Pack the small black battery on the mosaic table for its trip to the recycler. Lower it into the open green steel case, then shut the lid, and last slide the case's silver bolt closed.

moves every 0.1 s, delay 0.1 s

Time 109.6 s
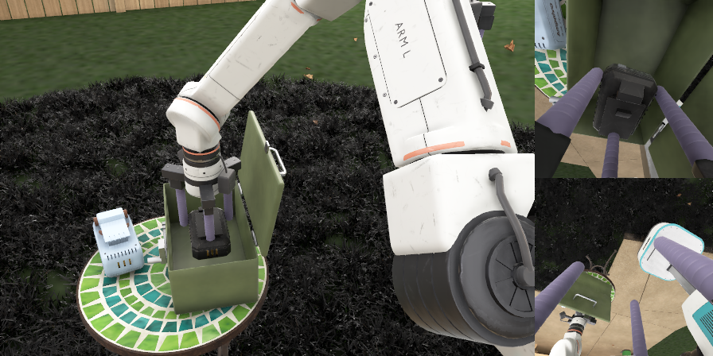C534 R572587448500600500600500505116e670524435 L470660420500600500574500567085e528524393

L501533499
L500525499
L501517499
L501512499500499500510
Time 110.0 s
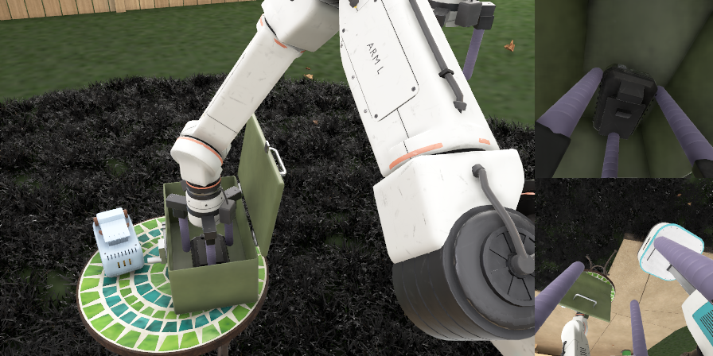C534 R572587448500600500600500505116e670524435 L470673420500600500574500567085e523530396

L501505499500500500509
hold
hold
L500499499
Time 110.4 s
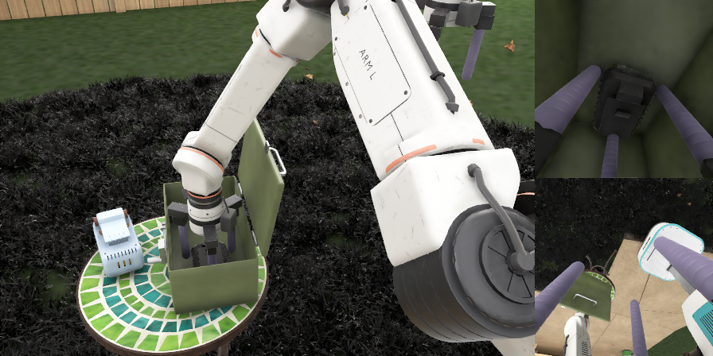C534 R572587448500600500600500505116e670524435 L471677420500600500574500567095e522532397

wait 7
L501498499
hold
hold
hold
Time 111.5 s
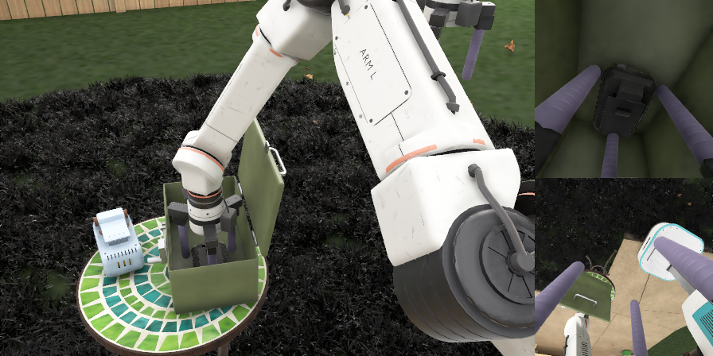C534 R572587448500600500600500505116e670524435 L471677420500600500574500567095e522532397

L500483499
L500466500
L501455499e522478490
L502451499499501500492
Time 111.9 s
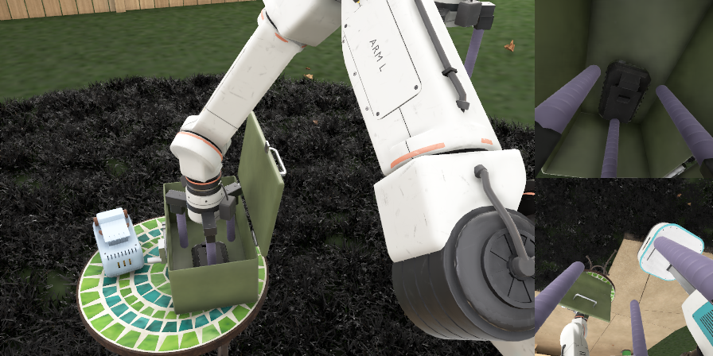C534 R572587448500600500600500505116e670524435 L470664420500600500574500567095e528525393

L502449501499502501500
L503449502499504501481
L503450502499507502500e514476479
L504450503498508502490e511476476
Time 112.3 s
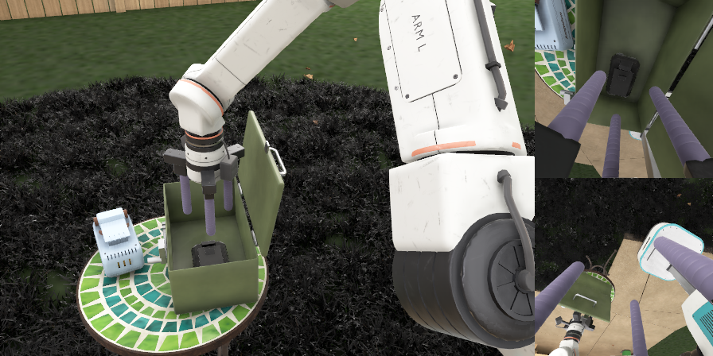C534 R572587448500600500600500505116e670524435 L471645421498600499577502564076e536516387

L504450504498508502500e509478475
L505450504499508502490e509480475
L507450505499508502500e514484479
L512453506498509502490e518488483
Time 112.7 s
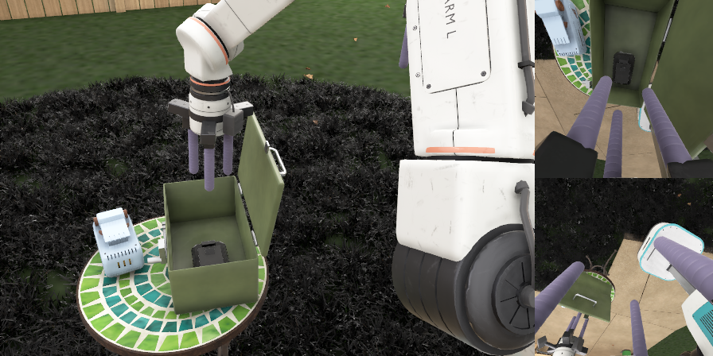C534 R572587448500600500600500505116e670524435 L474620423494600498585506552055e543503373

L522460509498510503500e514487480
L531467513498511503494e508486476
L538476515498511503500e507489480
L542485516498511503495e504492484
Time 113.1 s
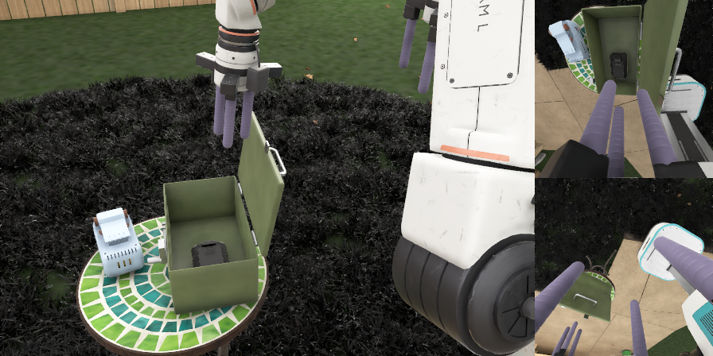C534 R572587448500600500600500505116e670524435 L484606428489599497591512539038e549498364

L545495516498510503500e498494488
L545503515499509502500e494497493
L538510511499507501500e496500500
L529513507499505501500e494501504
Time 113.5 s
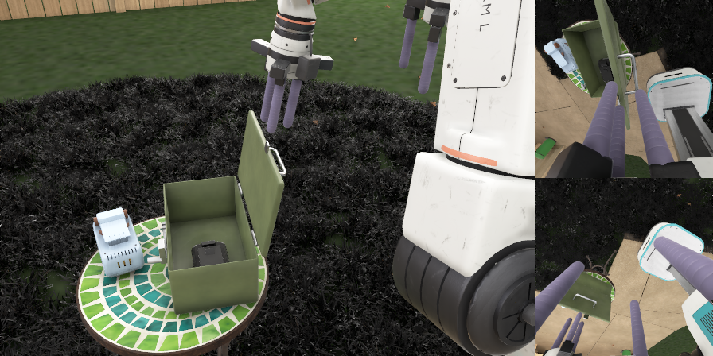C534 R572587448500600500600500505116e670524435 L505606435483598496596517524033e550495358

L516510503500503500500e493501504
Le495501502
hold
hold
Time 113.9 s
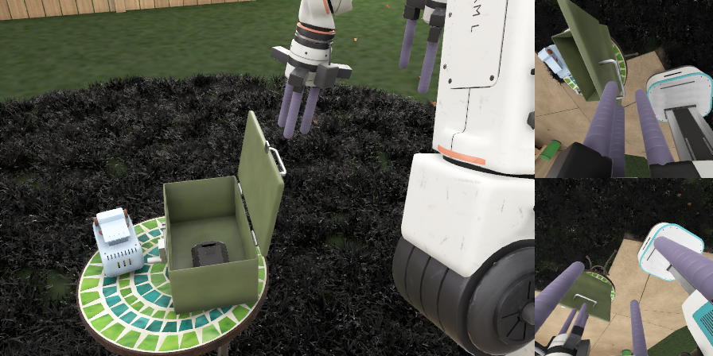C534 R572587448500600500600500505116e670524435 L509609436483598496596518521033e549495358

hold
hold
L497513498
L495527497
L494533498
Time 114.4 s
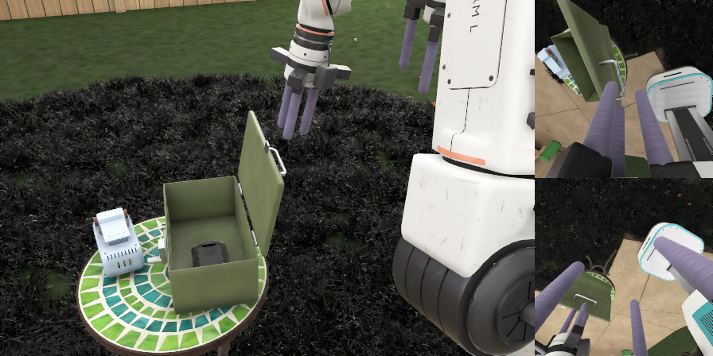C534 R572587447500600500600500505116e670524435 L509613436483598496596517521033e547497361

L494532499
L495528498
L496521497500500500488
L497510498
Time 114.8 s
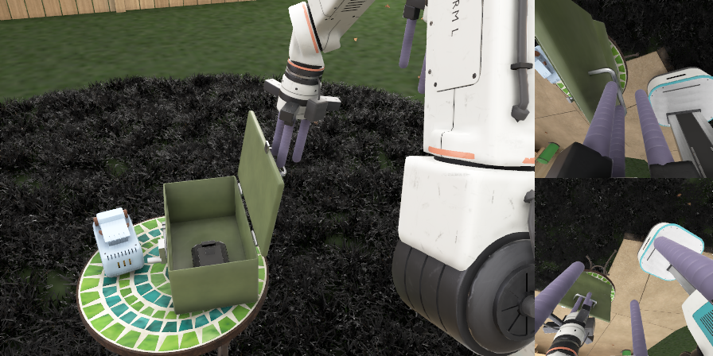C534 R572587448500600500600500505116e670524435 L506626435483598496596517521033e545500368

L498502499
L499499499
hold
L500499499501500500479
